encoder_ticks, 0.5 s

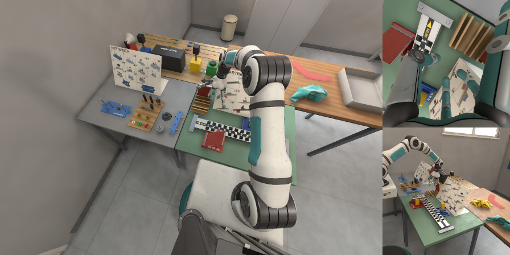R joints -19 53 73 11 64 42, 630 241 196, -20 10 -97, 86 -46 -23, 47, tips 0 -31 147, 113 -37 129, 19 26 146, -19 25 147, -110 -35 132. Torso joints 799. Base. Camera 5 207 925, 44 13 -89, 29 -96 0
1832,2648,2881,2169,2772,2524,47,0,-31,147,113,-37,129,19,26,146,-19,25,147,-110,-35,132,799,0,0,2048

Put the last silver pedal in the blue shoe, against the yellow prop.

1758,2797,2591,2038,2779,2375,48,0,-31,147,114,-37,128,19,26,146,-19,26,146,-113,-37,129,799,0,0,2048
